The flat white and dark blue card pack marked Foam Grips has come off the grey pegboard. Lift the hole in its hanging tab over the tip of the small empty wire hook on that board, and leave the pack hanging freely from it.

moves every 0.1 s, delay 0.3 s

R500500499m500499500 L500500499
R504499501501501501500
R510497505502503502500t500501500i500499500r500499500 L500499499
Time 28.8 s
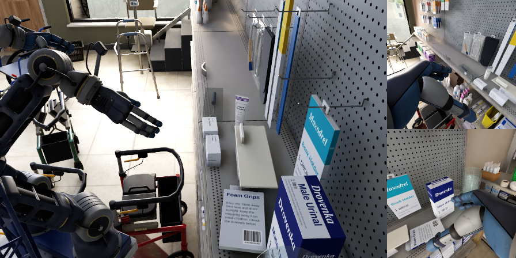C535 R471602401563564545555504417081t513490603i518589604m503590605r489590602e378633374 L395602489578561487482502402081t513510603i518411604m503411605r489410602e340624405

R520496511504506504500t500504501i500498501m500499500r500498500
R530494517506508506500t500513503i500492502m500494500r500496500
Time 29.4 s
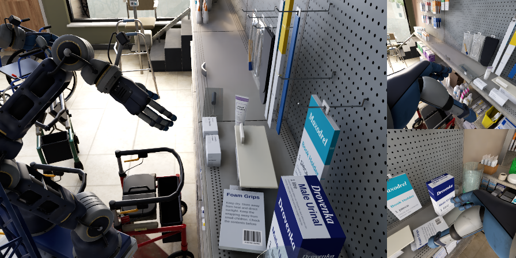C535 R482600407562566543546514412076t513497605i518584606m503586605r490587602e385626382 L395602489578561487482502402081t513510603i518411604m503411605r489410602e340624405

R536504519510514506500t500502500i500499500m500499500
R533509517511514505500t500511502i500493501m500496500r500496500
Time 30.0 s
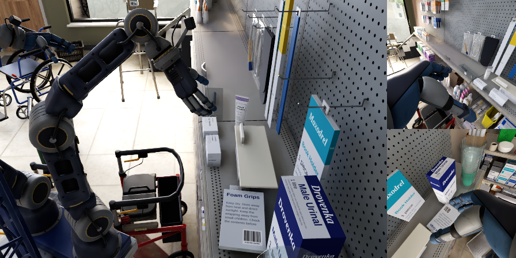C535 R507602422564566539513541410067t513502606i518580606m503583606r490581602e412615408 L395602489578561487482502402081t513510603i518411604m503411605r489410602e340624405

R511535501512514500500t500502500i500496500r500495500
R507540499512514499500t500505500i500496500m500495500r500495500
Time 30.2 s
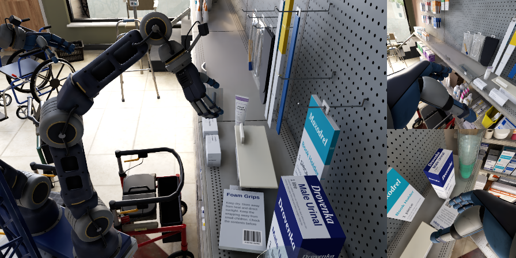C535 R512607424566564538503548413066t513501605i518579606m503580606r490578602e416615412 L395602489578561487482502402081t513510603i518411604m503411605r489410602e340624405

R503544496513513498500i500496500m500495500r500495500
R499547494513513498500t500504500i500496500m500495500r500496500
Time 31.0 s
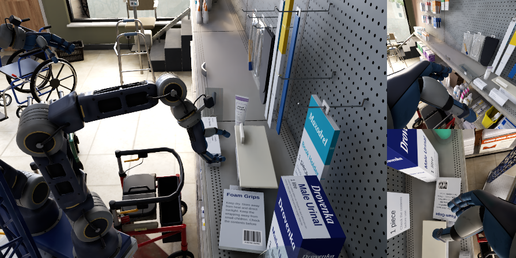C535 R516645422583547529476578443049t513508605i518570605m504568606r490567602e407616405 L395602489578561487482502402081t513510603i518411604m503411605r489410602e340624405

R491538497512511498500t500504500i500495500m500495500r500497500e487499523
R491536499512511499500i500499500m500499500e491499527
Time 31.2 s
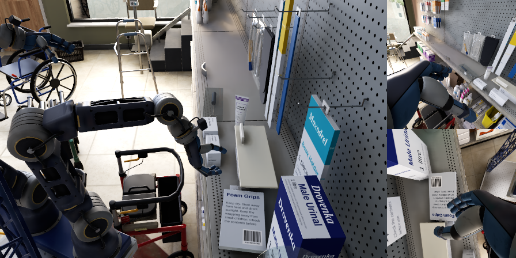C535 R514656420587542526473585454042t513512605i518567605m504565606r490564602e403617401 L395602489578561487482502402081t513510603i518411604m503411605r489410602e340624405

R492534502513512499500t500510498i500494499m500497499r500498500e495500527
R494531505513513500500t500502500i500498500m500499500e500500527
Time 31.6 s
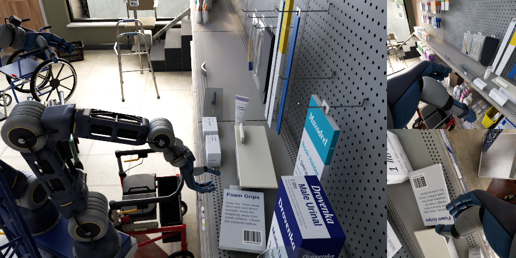C535 R511673419592535518469592475033t513516605i518562605m504561606r490560602e397617410 L395602489578561487482502402081t513510603i518411604m503411605r489410602e340624405

R500533503505506500500m500501500e514498510
R501531501502503500500i500502500m500501500e516498505
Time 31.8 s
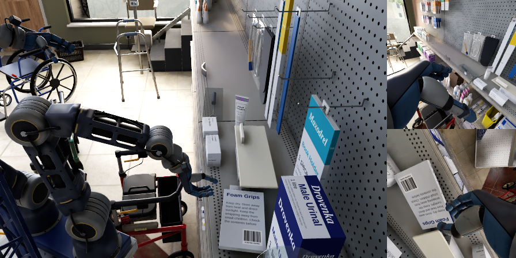C535 R510680421593534512467594488026t513521604i518559605m504559605r490560602e396617416 L395602489578561487482502402081t513510603i518411604m503411605r489410602e340624405

R501525500e516498502
R501518499e513498501
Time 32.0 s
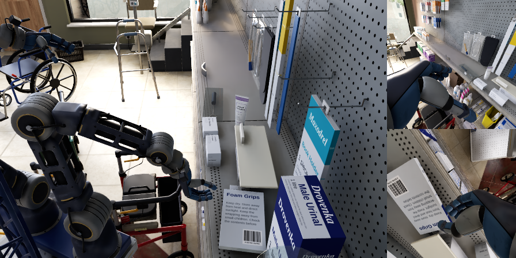C535 R509687422594534508467594495023t513523604i518558605m503558605r490560602e398616420 L395602489578561487482502402081t513510603i518411604m503411605r489410602e340624405

R501511499e509499500
R500505499e504500500
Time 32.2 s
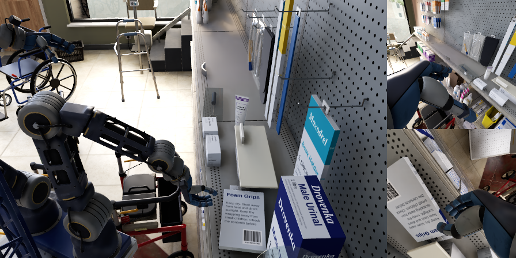C535 R510693422594534507466594497027t513520604i518559605m503559605r490560602e402616421 L395602489578561487482502402081t513510603i518411604m503411605r489410602e340624405

R499501499
hold
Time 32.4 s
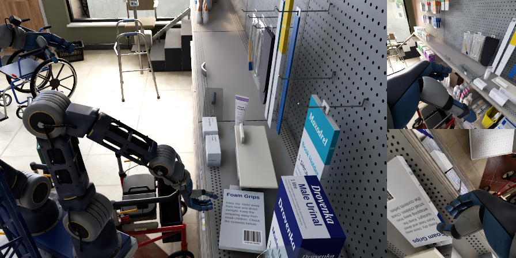C535 R510697422594534507466594497027t513519604i518559605m503559605r490560602e405615421 L395602489578561487482502402081t513510603i518411604m503411605r489410602e340624405

hold
hold
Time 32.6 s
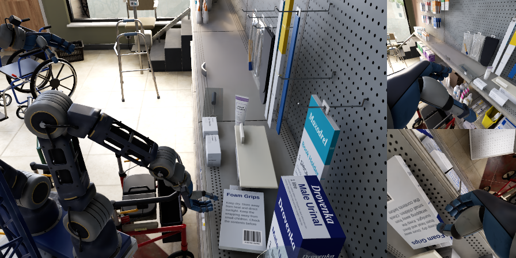C535 R510698422594534507466594497027t513519604i518559605m503559605r490560602e406615421 L395602489578561487482502402081t513510603i518411604m503411605r489410602e340624405

hold
hold
R499499498
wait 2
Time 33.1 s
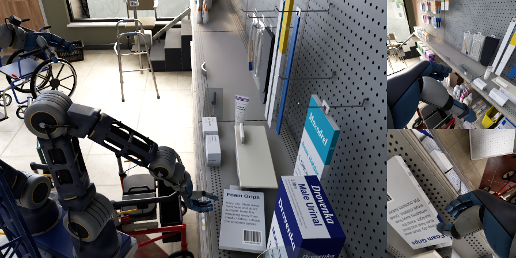C535 R510698422594534507466594497027t513519604i518559605m503559605r490560602e406615421 L395602489578561487482502402081t513510603i518411604m503411605r489410602e340624405

R504504499501501500500
R509508499501503500500e516499502
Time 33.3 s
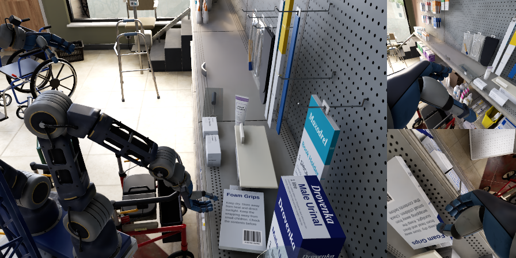C535 R510698422594534507466594497027t513519604i518559605m503559605r490560602e406615421 L395602489578561487482502402081t513510603i518411604m503411605r489410602e340624405

R512510499500503500500e520499504
R513509498500503500500e521500504
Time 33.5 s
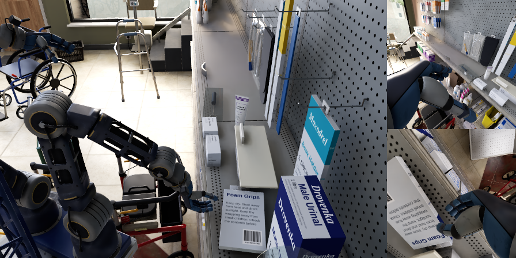C535 R510698422594534507466594497027t513519604i518559605m503559605r490560602e406615421 L395602489578561487482502402081t513510603i518411604m503411605r489410602e340624405

R514506498e519500503
R514502497500501500500e517500501
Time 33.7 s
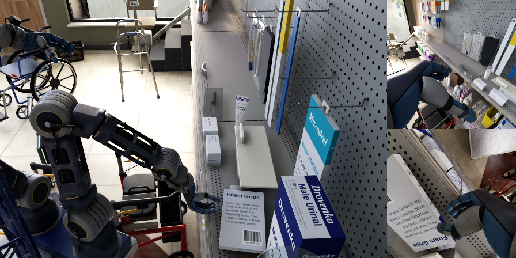C535 R513700422594534505466594498027t513519604i518559605m503559605r490560602e409615422 L395602489578561487482502402081t513510603i518411604m503411605r489410602e340624405

R512500497e513500498
R509499497t500502500i500498500m500498500r500498500e509500497
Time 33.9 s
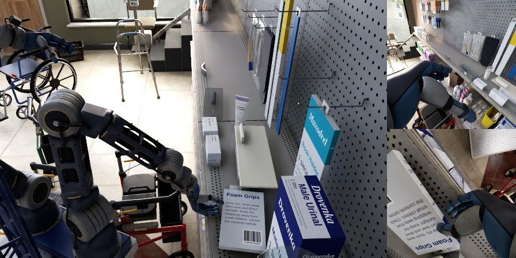C535 R516702421594534503466594499027t513519604i518559605m503559605r490560602e414615423 L395602489578561487482502402081t513510603i518411604m503411605r489410602e340624405

R505499498500499497500t500504500i500496500m500496500r500495500e504501499
R502500499498499494500i500496500m500496500
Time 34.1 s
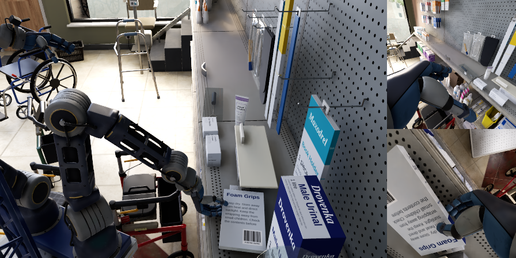C535 R519702421594534502466594499027t513519604i518559605m503559605r490560602e417615423 L395602489578561487482502402081t513510603i518411604m503411605r489410602e340624405

R500500500497500491500t500504500i500496500m500496500r500495500
R498500500497500489500t500503500i500496500m500496500r500495500
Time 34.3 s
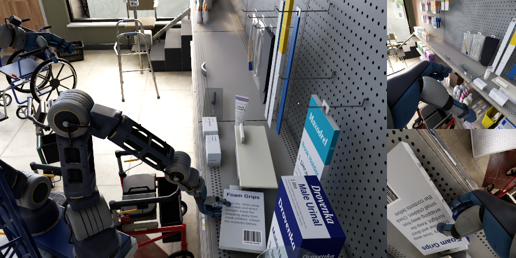C535 R521702420594533503467594499026t513520604i518558605m503558605r490559602e419615422 L395602489578561487482502402081t513510603i518411604m503411605r489410602e340624405

R498500499496499489500t500503500i500495500m500496500r500495500
R498500499497499490500t500503500i500495500m500495500r500495500
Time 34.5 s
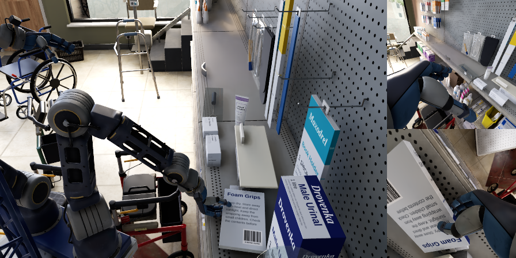C535 R521702421596528503472596497020t513523604i518556605m503556605r490556602e420615423 L395602489578561487482502402081t513510603i518411604m503411605r489410602e340624405

R499500499498500493500t500503500i500495500m500495500r500495500
Rt500503500m500495500r500495500
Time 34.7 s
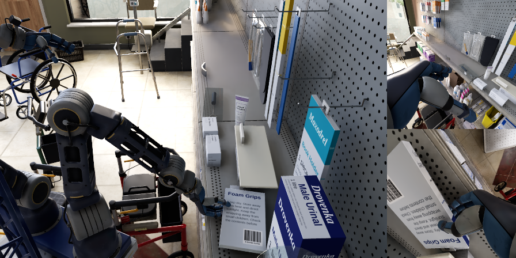C535 R521702421598520502480598495016t513524604i518554605m503553605r490553602e419615424 L395602489578561487482502402081t513510603i518411604m503411605r489410602e340624405

R499499499t500499500i500500499m500497500r500494500
Rt500506498i500496498m500499499r500497500
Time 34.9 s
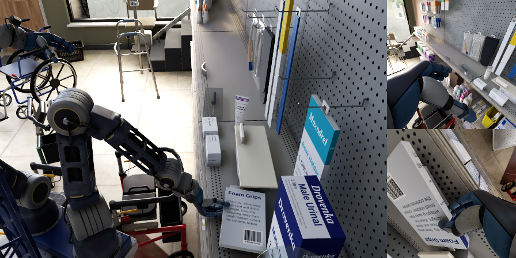C535 R521702421599513503487599492012t513526604i518551606m503551605r490550602e418615424 L395602489578561487482502402081t513510603i518411604m503411605r489410602e340624405

R497500495t501514496i500493498m500498499r500498499
R493500489t502520493i499490497m500497498r500497499
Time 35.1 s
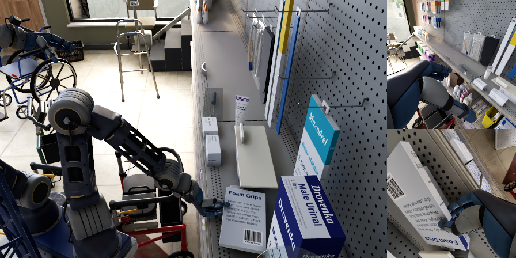C535 R521702421599512502488599492011t513525605i518550606m503549606r490547603e419615425 L395602489578561487482502402081t513510603i518411604m503411605r489410602e340624405

R491497487r500496498
R490493488i499489496m500495498
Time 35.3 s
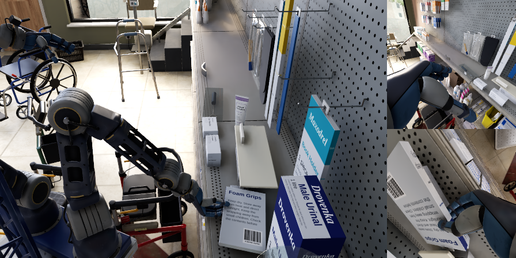C535 R521702421599512502488599492011t513525604i518549605m503548605r489546603e418615425 L395602489578561487482502402081t513510603i518411604m503411605r489410602e340624405

R490490489i500488496
R489482492t501518494
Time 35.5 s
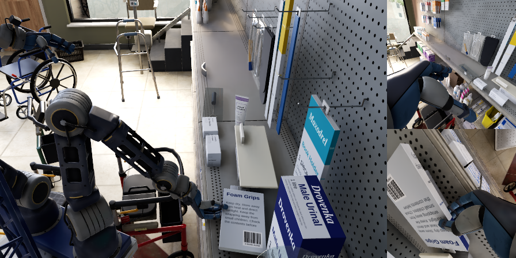C535 R519702418599512502488599492009t513527604i517549605m503548605r489546603e418615423 L395602489578561487482502402081t513510603i518411604m503411605r489410602e340624405

R489471497501501499500r501497499
R493467505502502495500
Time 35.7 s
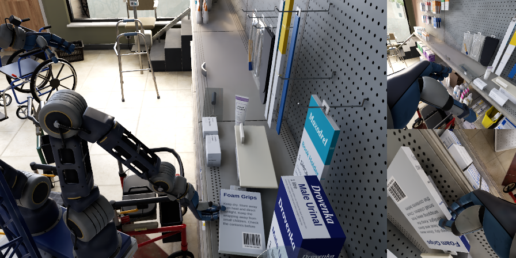C535 R517701416599512503488599492009t513527604i517549605m503548605r489546602e415615421 L395602489578561487482502402081t513510603i518411604m503411605r489410602e340624405

R499469510504503491500
R504474513506504488500
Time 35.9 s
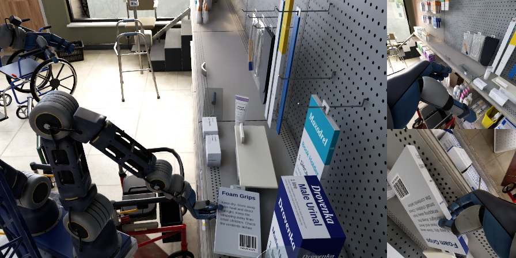C535 R515696415599512503488599492009t514527604i517549606m503547605r489544602e409615420 L395602489578561487482502402081t513510603i518411604m503411605r489410602e340624405

R508479516507505486500e495501507
R510481517508506485500e501500503
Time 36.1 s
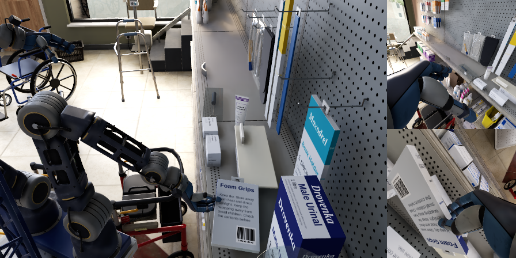C535 R514689416600507501493600494008t514527604i518549606m503547605r489544602e402616421 L395602489578561487482502402081t513510603i518411604m503411605r489410602e340624405

R510482517508507485500t499518493i499488495m501497498r500499500e505499497
R510481518508506485500e508498493
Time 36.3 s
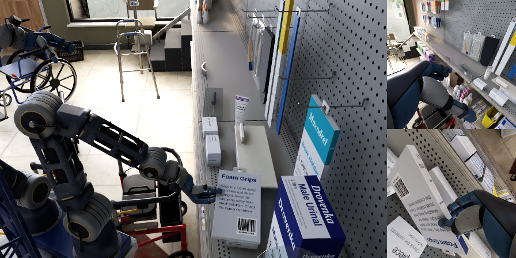C535 R515683420600498498502600500008t514527604i518549606m503547605r490544602e399617423 L395602489578561487482502402081t513510603i518411604m503411605r489410602e340624405

R510479519509506485500e511497493
R511478520510507486500
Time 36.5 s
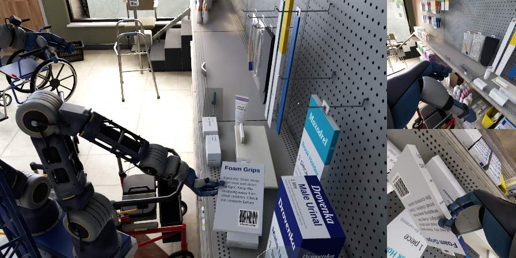C535 R517679423599487492514599506008t514527604i518549606m503547605r490544602e399617424 L395602489578561487482502402081t513510603i518411604m503411605r489410602e340624405

R511478521510507487500
R511476522510507487500t498518493i500487495m500497499r500498499
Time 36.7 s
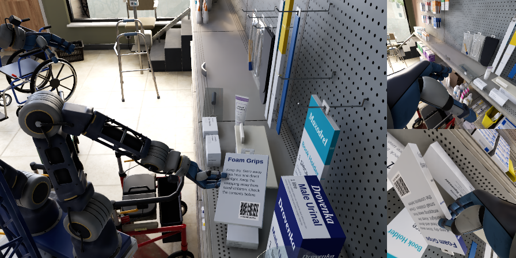C535 R520674427596477487525596511008t514527604i517549605m504548605r489545602e400616423 L395602489578561487482502402081t513510603i518411604m503411605r489410602e340624405

R512475523511507488500
R512474524512507489500
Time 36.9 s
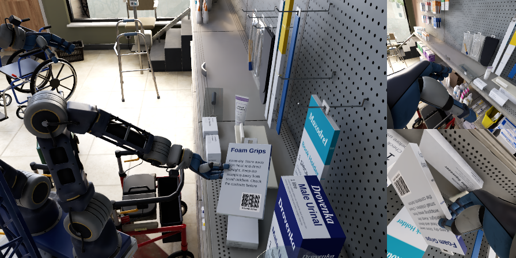C535 R522669432593468479535592517008t514527604i517549605m504548605r489545603e403616422 L395602489578561487482502402081t513510603i518411604m503411605r489410602e340624405

R511473525512508489500
R510473526512508490500
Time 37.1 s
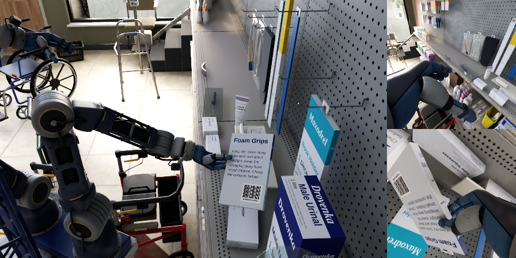C535 R524664437588462471545587522009t514527604i517549605m504548605r489545602e407615422 L395602489578561487482502402081t513510603i518411604m503411605r489410602e340624405

R510474527513508491500
R510474528514509492500
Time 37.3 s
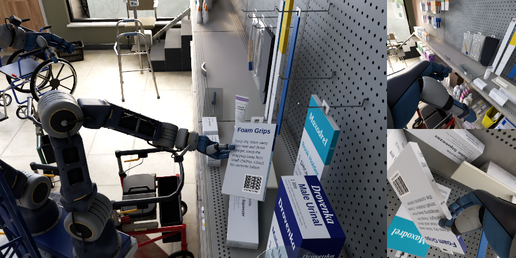C535 R527658442583458462553581527009t514527604i517549605m503548605r489545603e412615421 L395602489578561487482502402081t513510603i518411604m503411605r489410602e340624405

R509474529514509494500
R508475529514509495500t498517494r501497499
